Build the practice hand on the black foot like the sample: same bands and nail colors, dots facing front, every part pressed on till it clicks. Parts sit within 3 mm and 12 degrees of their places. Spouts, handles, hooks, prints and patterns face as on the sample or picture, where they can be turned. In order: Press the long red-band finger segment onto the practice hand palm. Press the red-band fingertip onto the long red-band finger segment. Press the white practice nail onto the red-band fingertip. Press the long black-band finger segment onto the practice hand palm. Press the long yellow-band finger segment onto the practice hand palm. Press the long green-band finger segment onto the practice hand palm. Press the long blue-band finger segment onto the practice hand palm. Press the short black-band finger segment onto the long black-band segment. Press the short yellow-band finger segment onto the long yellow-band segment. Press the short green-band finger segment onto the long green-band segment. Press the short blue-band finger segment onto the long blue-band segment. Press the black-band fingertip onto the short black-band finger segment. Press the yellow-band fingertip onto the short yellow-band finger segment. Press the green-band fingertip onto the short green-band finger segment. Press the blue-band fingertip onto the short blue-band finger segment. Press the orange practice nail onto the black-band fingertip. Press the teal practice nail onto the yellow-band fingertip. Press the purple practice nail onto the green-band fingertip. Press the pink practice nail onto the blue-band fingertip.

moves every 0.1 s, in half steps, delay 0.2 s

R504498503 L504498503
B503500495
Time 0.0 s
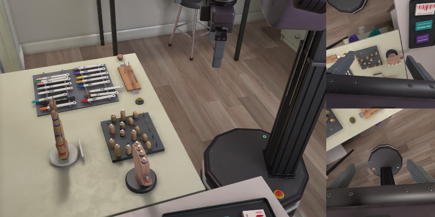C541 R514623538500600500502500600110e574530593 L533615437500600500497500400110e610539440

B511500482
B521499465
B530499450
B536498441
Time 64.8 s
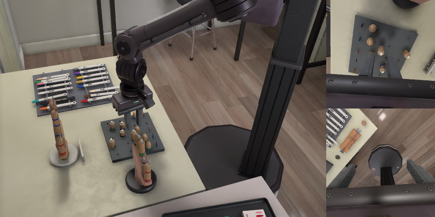C541 R489623582500600500536500593110e564530613 L482693451500600500414500449024e538577434

L502536499
L503530501
L503522501
L503510501
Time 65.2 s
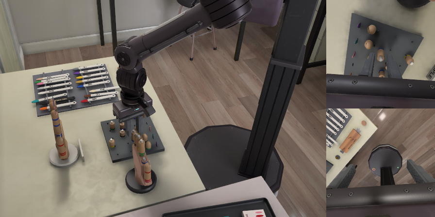C541 R489623582500600500536500593110e564530613 L482701451501600500415501447024e535582434

hold
hold
L503498501500500500476
hold
hold
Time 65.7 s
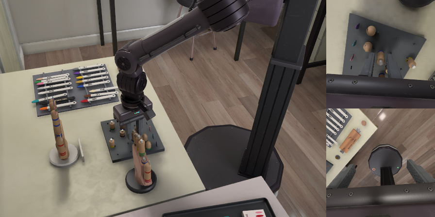C541 R489623582500600500536500593110e564530613 L482703451501600500415501447024e535583434

hold
hold
hold
hold
hold
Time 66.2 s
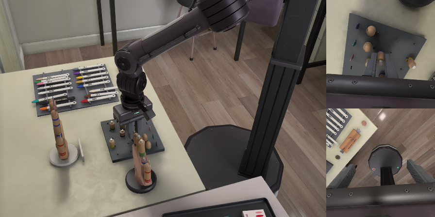C541 R489623582500600500536500593110e564530613 L482703451501600500415501447015e535583434

L503478501
L502456499
L506438490
L511428477498504501500
L510420463500506500500
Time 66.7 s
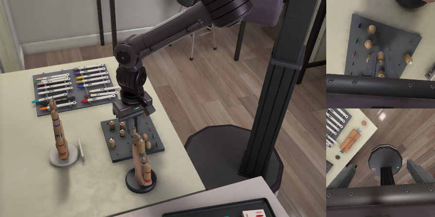C541 R489623582500600500536500593110e564530613 L482695449500600500415500447015e538578435

L512414453500506500500
L515412445500508500500
L517414442500508500500
L517418437500508500500
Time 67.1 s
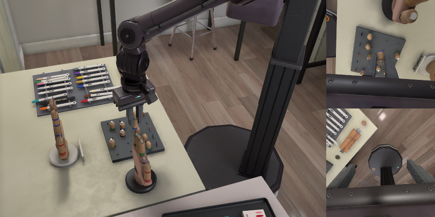C541 R489623582500600500536500593110e564530613 L484676439500600500412500452015e547565437

L519426436500510500500
L519438436500510500500
L518452435500508500500
L516466435500508500500
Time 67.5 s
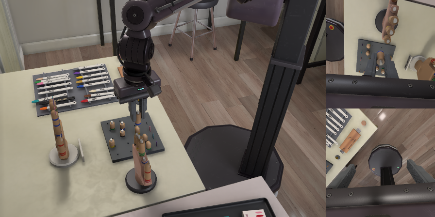C541 R489623582500600500536500593110e564530613 L488660425500600500409500458015e554556441

L518480439500508500500
L517494444497508499500
L516504452497508499500
L512516462500506500500
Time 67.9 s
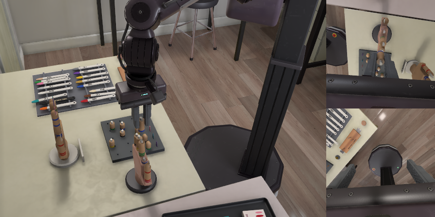C541 R489623582500600500536500593110e564530613 L491656411500600500407500464015e554554442

L510526470
L506532486500502500500
L504536495
L503534501
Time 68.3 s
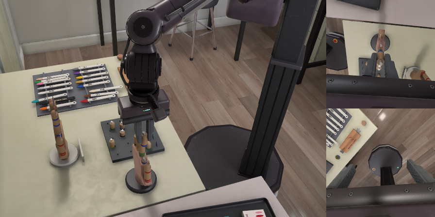C541 R489623582500600500536500593110e564530613 L492661404501600500406501467015e551557441

L503528501
L504516503
hold
hold
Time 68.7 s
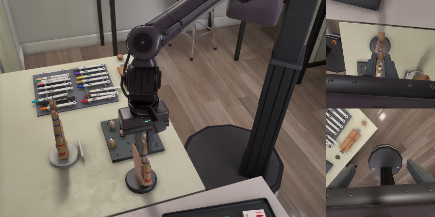C541 R489623582500600500536500593110e564530613 L492668404501600500406501467015e550560439

hold
L503506501
L502516499
L502520499
L503518501
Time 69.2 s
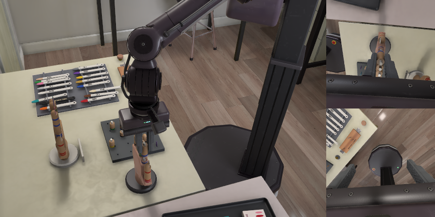C541 R489623582500600500536500593110e564530613 L492669404501600500406501467015e549561439

L504518503
L504518503
L503518501
L503524501
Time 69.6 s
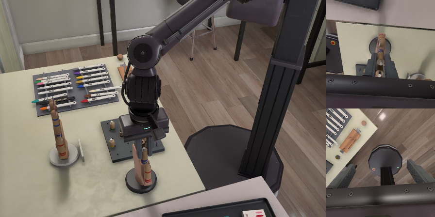C541 R489623582500600500536500593110e564530613 L492673404501600500406501467015e549563438

L503526501
hold
L503526501502500499500
hold
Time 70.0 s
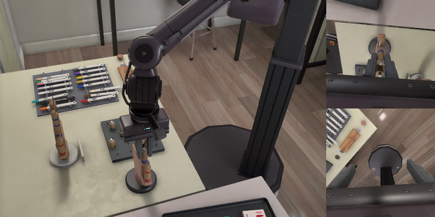C541 R490623583500600500536500593110e564530612 L492673404500600499406500467015e548563438

L503524501
L503510501
L503496501
L503494501
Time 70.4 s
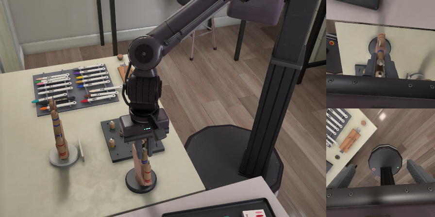C541 R490623583500600500536500593110e564530612 L492673404500600500406500467015e548563438

hold
hold
hold
L503492501500500500513
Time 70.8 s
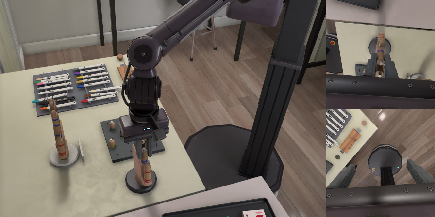C541 R489623582500600500536500593110e564530613 L492673404500600500406500467015e549563438

hold
hold
hold
hold
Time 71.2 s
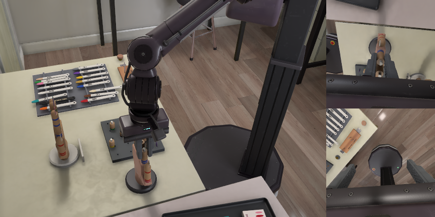C541 R489623582500600500536500593110e564530613 L492673404500600500406500467019e549562438

L504500503
hold
hold
hold
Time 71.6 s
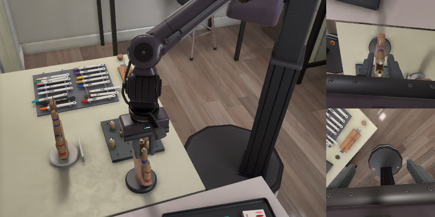C541 R489623582500600500536500593110e564530613 L492672404500600500406500467028e549562438

hold
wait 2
L503478501
L502458504
L498450514500504500500
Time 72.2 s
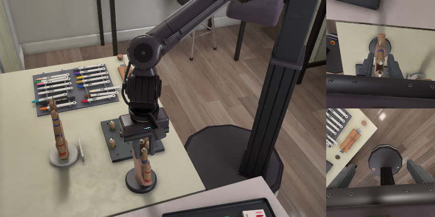C541 R489623582500600500536500593110e564530613 L492672404501600500406501467028e549561438

L493452530500510500500
L487466545500516500500
L480484553500520500500
L477504561500522500500
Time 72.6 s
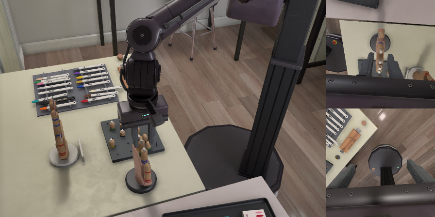C541 R489623582500600500536500593110e564530613 L491663407500600500405500470028e551557441

L475522565500524500500
L475538569500526500500
L475550574500526500500
L473558574501528502500
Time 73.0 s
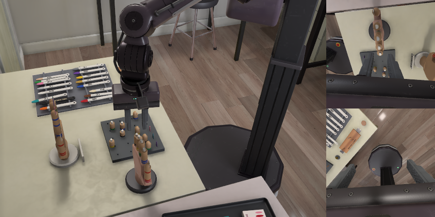C541 R489623582500600500536500593110e564530613 L485665422500600499401500489028e548557441

L473566574501528502500
L474568572500526500500
L475568569500524500500
L475566562501522502500
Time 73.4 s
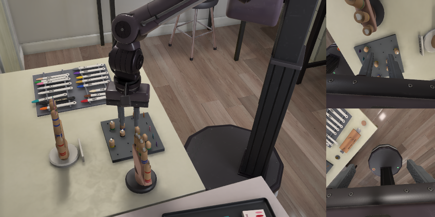C541 R489623582500600500536500593110e564530613 L479679439500600500401500511028e539567438

L481560555501520502500
L485550546500516500500
L489538535500514500500
L496520518
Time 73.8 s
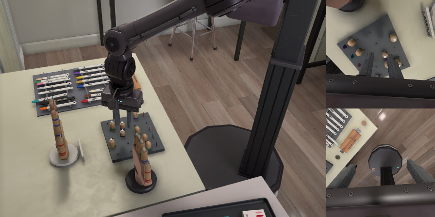C541 R489623582500600500536500593110e565530613 L473693452500600500404500527028e531581436

hold
hold
hold
L504506503
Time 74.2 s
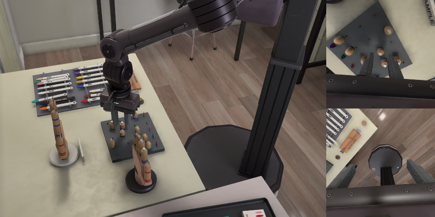C541 R489623582500600500536500593110e565530613 L472697455500600500405500531028e530585436

L502518504
L503526501
L502528499
L503524501
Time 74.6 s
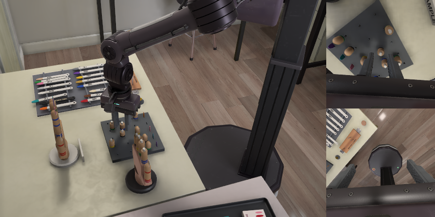C541 R489623582500600500536500593110e564530613 L472700455500600500405500531028e529588436

L503514501
hold
L503500501
L503498501498500501472
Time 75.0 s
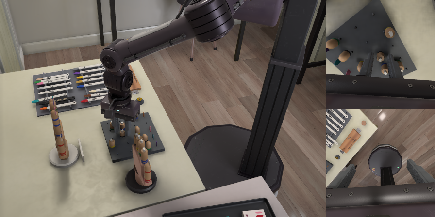C541 R489623582500600500536500593110e565530613 L472705455501600500405500531028e528591436

hold
hold
hold
hold
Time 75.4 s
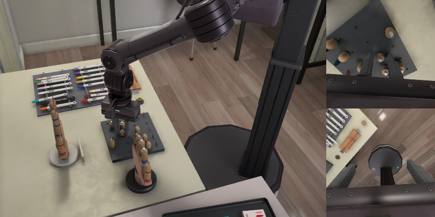C541 R489623582500600500536500593110e565530613 L472705455500600500405500531016e528591436

hold
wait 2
L503488501
L503480501500502500500
L504472495500512500500
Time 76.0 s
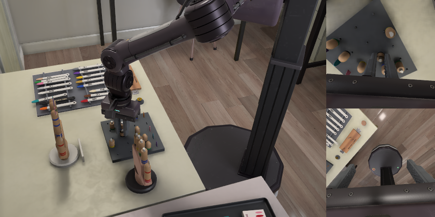C541 R489623582500600500536500593110e565530613 L472704455500600500405500531015e529590436

L508466489500524500500
L511460483500536500500
L513456478501546502500
L514454475500554500500
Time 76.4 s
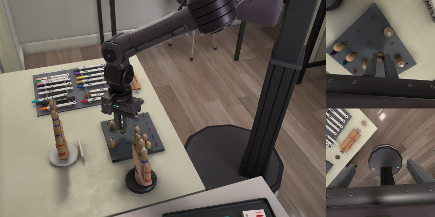C541 R489623582500600500536500593110e565530613 L473697453500600499412501547015e530583436

L515452472500560500500
L516450469500564500500
L518448469500568500500
L518448466500570500500
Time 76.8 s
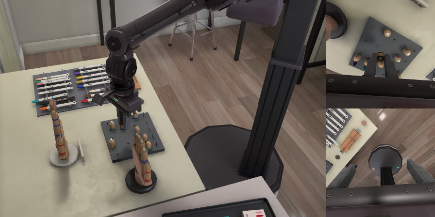C541 R489623582500600500536500593110e564530613 L476687446500600500442500581015e534569439

L518448466500572500500
L518450466500574500500
L518452466500576500500
L518456466500574500500
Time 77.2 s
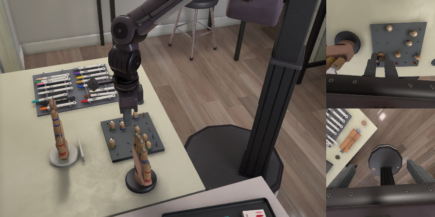C541 R489623582500600500536500593110e564530613 L479676439500600500493500600015e538556444

L518460464500574500500
L518464464500572500500
L518468469500570500500
L516474469500566500500
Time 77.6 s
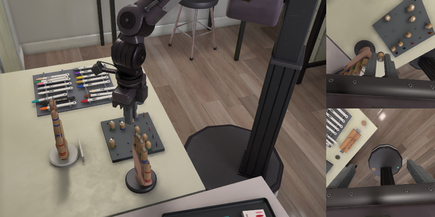C541 R489623582500600500536500593110e564530613 L482667431500600500548500588015e540547450

L514482470500562500500
L516490474500556500500
L513498478500550500500
L511500481500540500500
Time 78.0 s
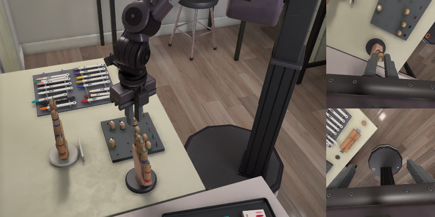C541 R489623582500600500536500593110e564530613 L485664424500600501583500556015e538543455

L509502487500530500500
L506500495498516501500
hold
hold
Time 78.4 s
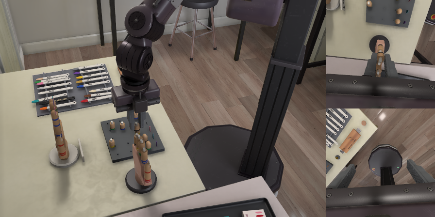C541 R489623582500600500536500593110e564530613 L486664421500600500594500535015e537543456

hold
L503508501
L503518501
L503520501
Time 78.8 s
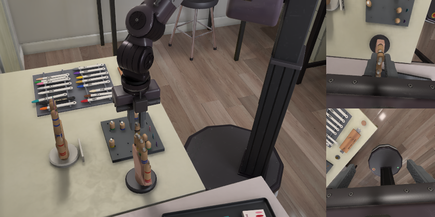C541 R489623582500600500536500593110e564530613 L487665421500600500594500535015e536543456

L503518501
L504518503
L504518503
L504520503
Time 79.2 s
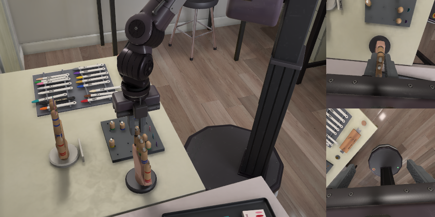C541 R489623582500600500536500593110e564530613 L486669421500600500594500535015e535545454

L503526501
L503528501
hold
L504522503
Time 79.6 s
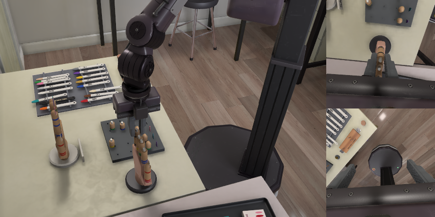C541 R490623583500600500536500593110e564530612 L486670421499600499594501535016e534547453

hold
L504520503
L504508503
L504496503
L504494503
hold
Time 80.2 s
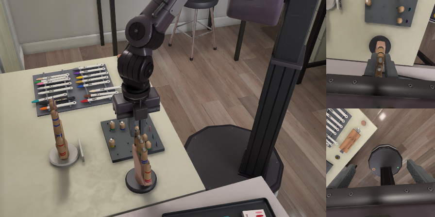C541 R489623582500600500536500593110e564530612 L486670421500600500594500535015e534546454

hold
hold
L504494503500500500513
hold
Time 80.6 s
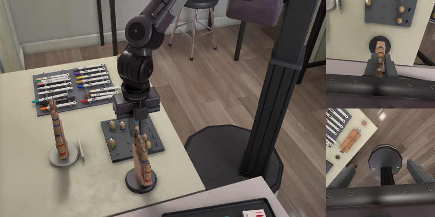C541 R489623582500600500536500593110e565530613 L486670421500600500594500535015e535546454

hold
hold
hold
hold
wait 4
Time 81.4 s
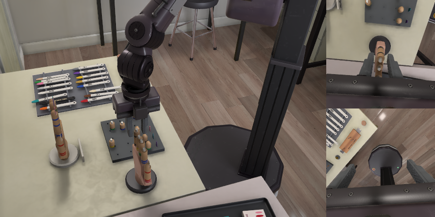C541 R489623582500600500536500593110e565530613 L487669421500600500594500535028e535545454

hold
hold
hold
hold
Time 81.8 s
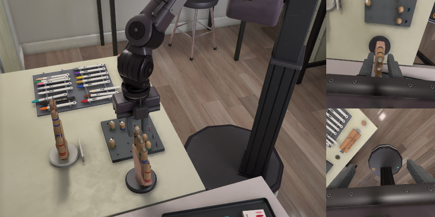C541 R489623582500600500536500593110e564530613 L486670421500600500594500535028e535546454

L503480501
L499466503
L491462513500502500500
L481470528502504499500
L466490540500506500500
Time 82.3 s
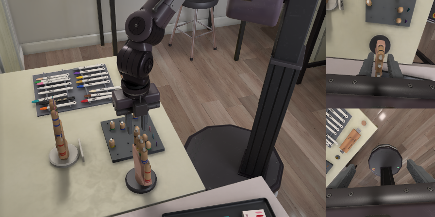C541 R489623582500600500536500593110e564530613 L486666421500600500594500535028e536544456

L457514544500506500500
L455540548500506500500
L454558550501508502500
L456572550501508502500
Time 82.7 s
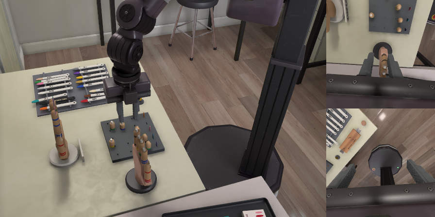C541 R489623582500600500536500593110e564530613 L478665430500600500595500531028e530545457

L458578546500508500500
L466578540500506500500
L473576532499504503500
L487566518
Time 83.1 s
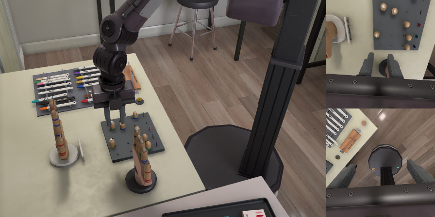C541 R489623582500600500536500593110e565530613 L468682440501600500597499525028e518557454

L498550505
L503526501
hold
hold
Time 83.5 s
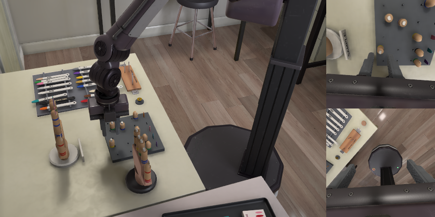C541 R489623582500600500536500593110e565530613 L465696444500600500597500524028e514566452

hold
hold
hold
L503508501
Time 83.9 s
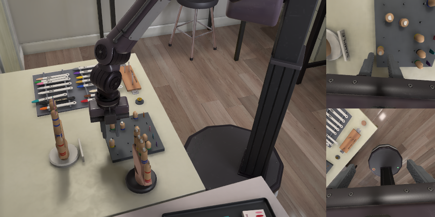C541 R489623582500600500536500593110e565530613 L465696444500600500597500524028e514566452

L504520500500502500500
L503530501
L501532502
L503526501
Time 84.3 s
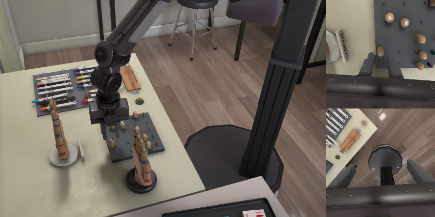C541 R489623582500600500536500593110e565530613 L465699444500600500597500523028e512570452

L503516501
L505508502
hold
hold
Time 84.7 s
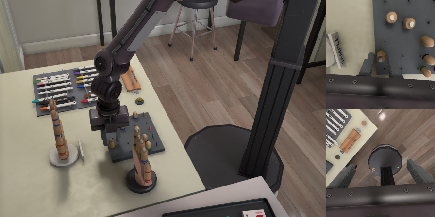C541 R489623582500600500536500593110e565530613 L465705444500600500597500523028e511573451

L503496501500500500472
hold
hold
hold
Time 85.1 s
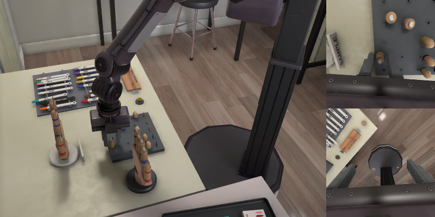C541 R489623582500600500536500593110e565530613 L465705444500600500597500523023e511573451

hold
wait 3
L503478501
L503458501
L503440501
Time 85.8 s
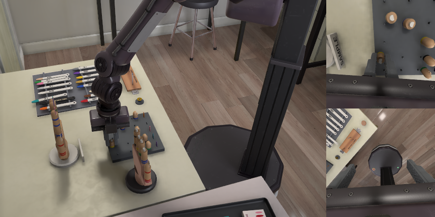C541 R489623582500600500536500593110e565530613 L465705444500600500597500523015e511572451

L504430500
L512420489500498500500
L522416477
L533414468500496500500
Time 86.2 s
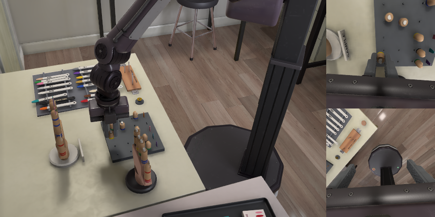C541 R489623582500600500536500593110e565530613 L465691443500600500597500523015e517561453

L540416459500494500500
L543420453500494500500
L546426450499494498500
L548436449499494498500
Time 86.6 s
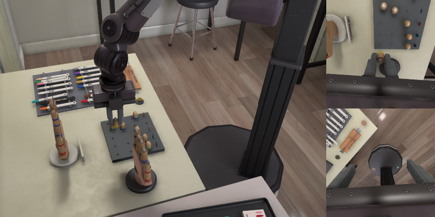C541 R489623582500600500536500593110e565530613 L472673435499600500596501527015e528548456

L546450450500494500500
L545470452500494500500
L542486454500494500500
L535498462500496500500
